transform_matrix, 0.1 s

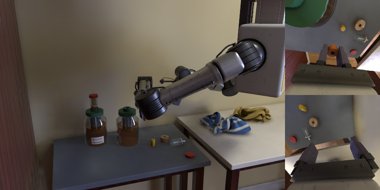R 502 -94 207, 20 22 -96, 74 -68 0, 94. L 522 174 196, 0 0 -100, -62 -78 -1, 28. Camera -227 1241 715, 56 -78 -30, -82 -58 -2
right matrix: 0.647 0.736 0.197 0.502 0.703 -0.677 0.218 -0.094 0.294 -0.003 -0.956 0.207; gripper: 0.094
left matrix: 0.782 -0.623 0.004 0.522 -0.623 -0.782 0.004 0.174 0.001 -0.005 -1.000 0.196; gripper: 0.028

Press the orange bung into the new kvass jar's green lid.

left matrix: 0.866 -0.500 0.004 0.551 -0.500 -0.866 0.004 0.172 0.001 -0.005 -1.000 0.231; gripper: 0.000
